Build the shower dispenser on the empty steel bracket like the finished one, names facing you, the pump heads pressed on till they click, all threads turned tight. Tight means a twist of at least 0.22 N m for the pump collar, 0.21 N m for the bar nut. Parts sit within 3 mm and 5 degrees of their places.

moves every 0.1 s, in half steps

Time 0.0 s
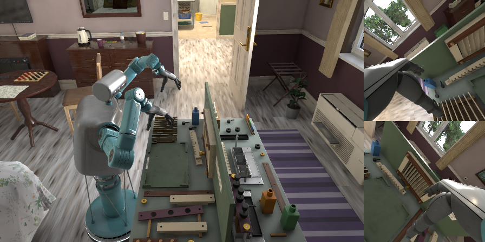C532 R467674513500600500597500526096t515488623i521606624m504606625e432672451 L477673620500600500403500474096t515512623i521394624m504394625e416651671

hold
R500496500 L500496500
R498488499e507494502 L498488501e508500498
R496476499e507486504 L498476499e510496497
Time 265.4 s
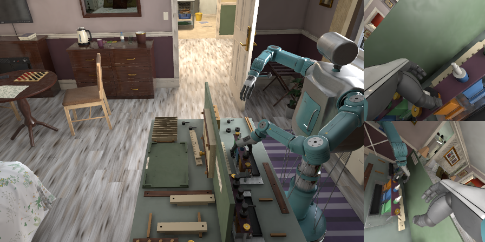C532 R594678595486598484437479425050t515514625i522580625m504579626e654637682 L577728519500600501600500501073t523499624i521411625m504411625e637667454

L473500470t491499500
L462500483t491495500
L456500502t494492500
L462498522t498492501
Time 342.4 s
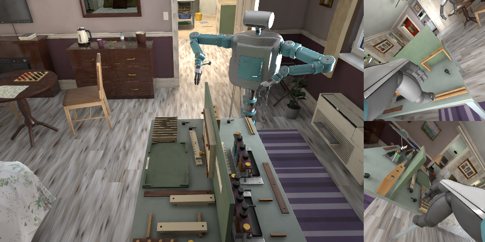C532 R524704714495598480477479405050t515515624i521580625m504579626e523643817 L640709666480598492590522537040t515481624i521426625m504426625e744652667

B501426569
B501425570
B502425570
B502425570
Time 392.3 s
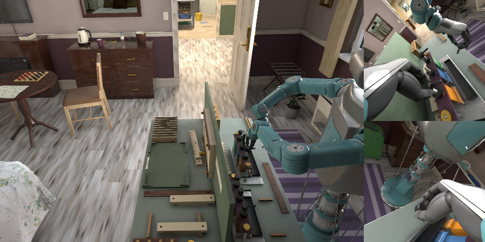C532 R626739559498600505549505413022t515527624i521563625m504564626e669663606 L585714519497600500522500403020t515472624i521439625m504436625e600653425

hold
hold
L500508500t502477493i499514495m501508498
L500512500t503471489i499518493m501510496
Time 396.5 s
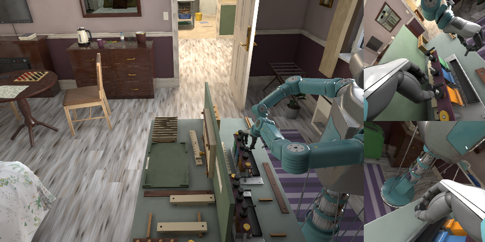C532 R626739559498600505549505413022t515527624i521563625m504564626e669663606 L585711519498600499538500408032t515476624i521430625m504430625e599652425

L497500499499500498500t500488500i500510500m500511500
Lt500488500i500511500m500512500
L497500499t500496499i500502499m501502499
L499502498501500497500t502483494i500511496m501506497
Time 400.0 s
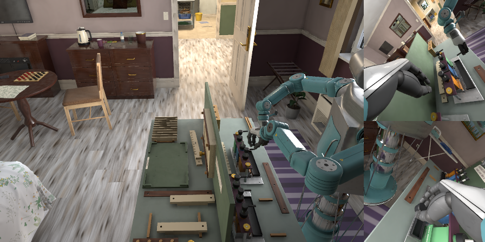C532 R619734556500600506493506400022t515527624i521563625m504564626e676661610 L584691493495599511540512409005t515463625i521443626m504443625e607643394

R479484491500556500500e513484510 L502438418510498505500
R477484492500558500500e510482509 L502450433508498503500
R477484492498558501500 L500466455505498502500
R477484492498558501500t499506499m500496498 L501478474
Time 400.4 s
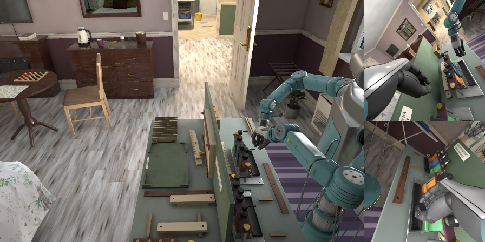C532 R614730554502600505448505415022t515527624i521563625m504564626e678657612 L584679478491598518541520411005t515463625i521443626m504443625e617640379

R479484491500558500500m500495498 L499488487502500499500
R477484490500558500500t499507498 L499494492
R477484490500558500500
R477484490500558500500
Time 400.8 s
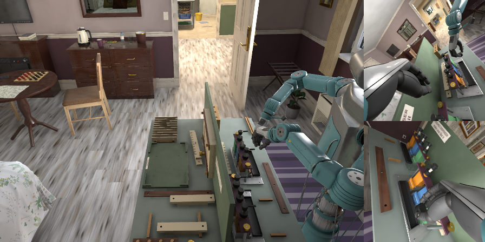C532 R609727552504600504418505443021t515527624i521563625m504564625e678657612 L584678477492598518541520411005t515463625i521443626m504443625e619640377

R477484492501560502500
R477484492501560502500
R477482492500558500500
R477482490500558500500
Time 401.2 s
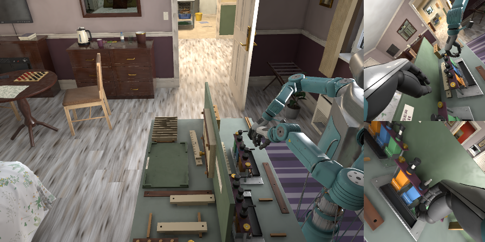C532 R605723550505600502402505483021t515527624i521563625m504564625e674661609 L584678477492598518541520411005t515463625i521443626m504443625e619640377

R477484490500558500500
R477486492501558502500e456510470
R477484492501558502500
R477482492500558500500
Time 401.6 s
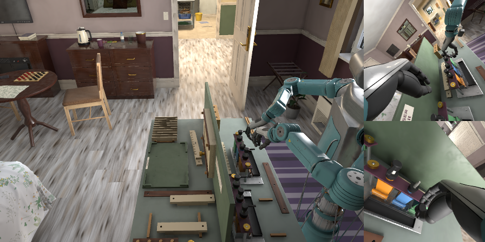C532 R600720548505600500403504526021t515527624i521563625m504564625e665664603 L584678477492598518541520411005t515463625i521443626m504443625e619640377

R479484489500558500500t500505499i500498500m500497499
R479484489502558499500
R479484489502556499500t500506499m500496498
R477484492502556499500t500505499e454502447
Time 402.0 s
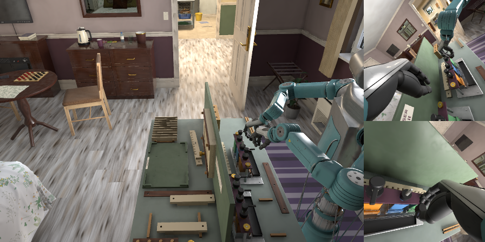C532 R595716546505600498423505563021t515527624i521563625m504564625e655666593 L584678477492598518541520411005t515463625i521443626m504443625e619640377

R477484492502558499500e455500447
R479484491500558500500t500506499e455492447
R479486489500556500500t500507499i499497499e454470449
R477484492502556499500t500508499e454454449
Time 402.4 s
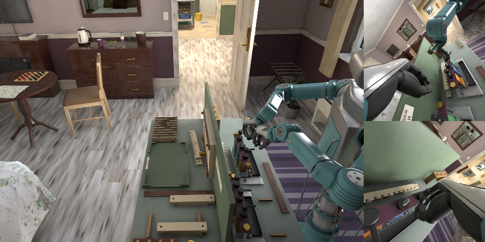C532 R591713544504600497451505587021t515527624i521563625m504563625e645664582 L584678477492598518541520411005t515463625i521443626m504443625e619640377

R477482492502558499500e458450448
R479482491500558500500t500508498e464454447
R479484489500556500500e467452444
R479484491502556499500e470452439
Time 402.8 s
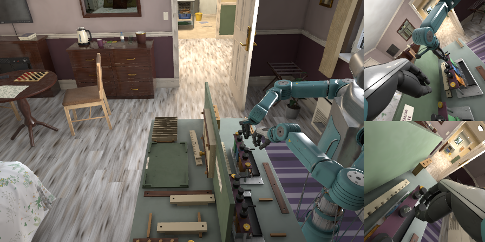C532 R586709542503600496497504600021t515527624i521563625m504564625e637653570 L584678477492598518541520411005t515463625i521443626m504443625e619640377

R480486493502550499500e478458444
R483488494500542500500e482468449
R490500495500528500500e491486465
R495512498501516502500
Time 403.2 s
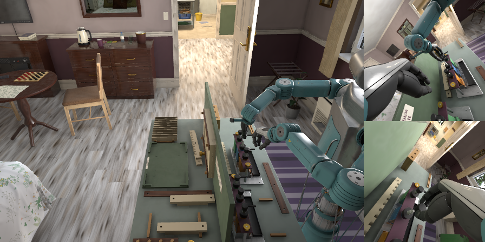C532 R583708541502600496523504597021t515527624i521563625m504564625e633647560 L584678477492598518541520411005t515463625i521443626m504443625e619640377

R497516499t499506499
R498512501t499505499i500498500m501497499
R500506500
Rt500505499
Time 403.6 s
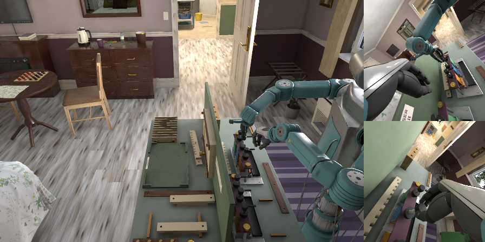C532 R582710540501600496525504597022t515527624i521563625m504564625e633649559 L584678477492598518541520411005t515463625i521443626m504443625e619640377

Ri500498499
hold
Rt500507499i500497499m500496499
R503504501500492506500t501511497i500495498m500495498
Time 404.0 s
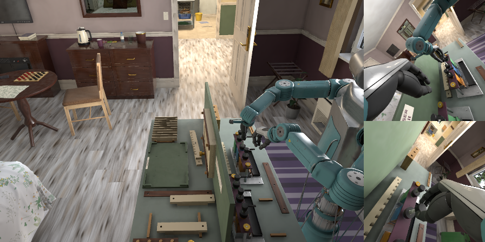C532 R582710540501600496524504597022t515527625i521563625m504564625e633649559 L584678477492598518541520411005t515463625i521443626m504443625e619640377

R506506500501484513500t501514497i500493498m500494498
R509508501500480517500
R508508499501480519500t501514496i499492498m500492497
R506508500500486517500t501516496i499491498
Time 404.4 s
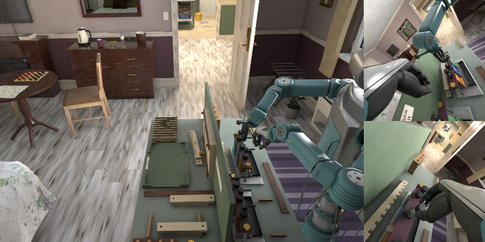C532 R584712540489599496510505599020t515528624i521562625m504564625e635648566 L584678477492598518541520411005t515463625i521443626m504443625e619640377

R506506500501494513500t501518495i499489497m500491497
R504506500501500508500t501517495i500490497
R500506500t501513496i500493497m501493497
R496506500
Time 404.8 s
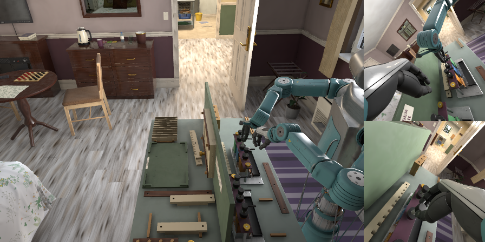C532 R584713540484599496509505599020t515527624i521562625m504563625e636649569 L584678477492598518541520411005t515463625i521443626m504443625e619640377

R491504499499500498500i499493498
R491502499499500487500
R491502499499500477500
R491506499501500474500
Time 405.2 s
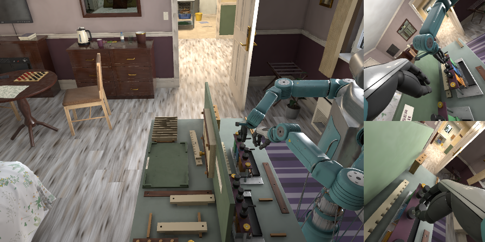C532 R582714540495600496510505599020t515527624i521562625m504563625e635649565 L584678477492598518541520411005t515463625i521443626m504443625e619640377

R496510500500500478500
R499510498499500487500t501515497
Rt501517495i500491497m500493497
R500506500t501519495i500490497m500492497
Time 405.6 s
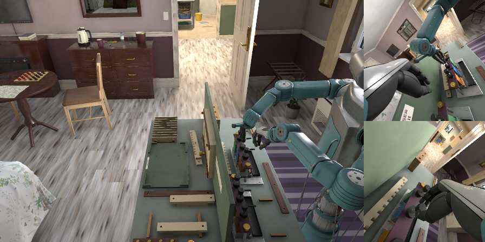C532 R582714540503600496510504599020t515528624i521562625m504563625e634650561 L584678477492598518541520411005t515463625i521443626m504443625e619640377

Rt501520494
Rt501522493i499488496m501491497
R502508499t502529489i499483493m501489495
R502512499t502530489m501488495
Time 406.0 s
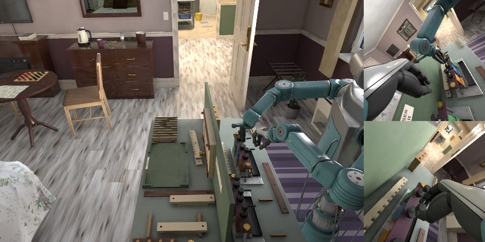C532 R582714540503600496510504599019t515528624i521561625m504563625e634650561 L584678477492598518541520411005t515463625i521443626m504443625e619640377

R502516499i499482493
R500518500
R500514500t503530488
hold
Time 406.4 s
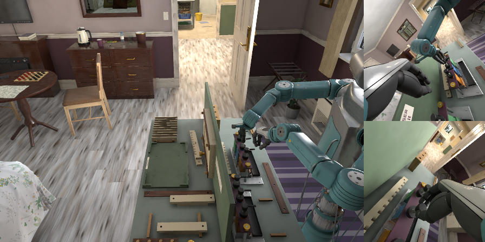C532 R582715540502600496510504599018t515528624i522561625m504563624e634651560 L585678477492598518541520411005t515463625i521443626m504443625e619640377

R502510499
R502508499
hold
hold
R503504501500508500500
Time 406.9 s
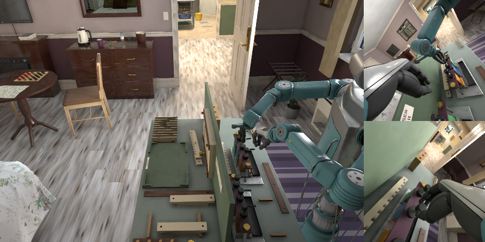C532 R582715540502600496510504599018t515528624i522561625m504563624e634651560 L584678477492598518541520411005t515463625i521443626m504443625e619640377

R503502501500514500500
R500502500501518502500
R502502499501518502500e497498488
R503502501501512502500
